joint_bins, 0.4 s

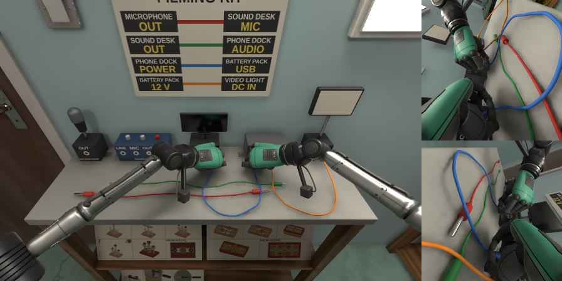R joints 47 43 -51 83 91 -43 -86, 594 -140 7, 54 11 -83, 1 99 13, 0, tips 17 37 106, 19 52 109, 7 44 67, -10 42 59, -22 41 54. L joints 46 25 -53 87 50 -42 -45, 588 -3 12, 54 -2 -84, -18 97 -14, 0, tips 17 -38 106, 19 -53 109, 6 -44 67, -10 -41 60, -21 -40 54. Torso joints 282. Base. Head 0 34. Camera 126 0 498, 78 0 -63, 0 -100 0

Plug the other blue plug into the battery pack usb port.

130 126 128 124 129 126 127 0 128 128 128 128 128 128 128 128 128 128 128 128 128 128 128 130 126 128 124 131 128 125 0 128 128 128 128 128 128 128 128 128 128 128 128 128 128 128 128 128 128 128 128 128
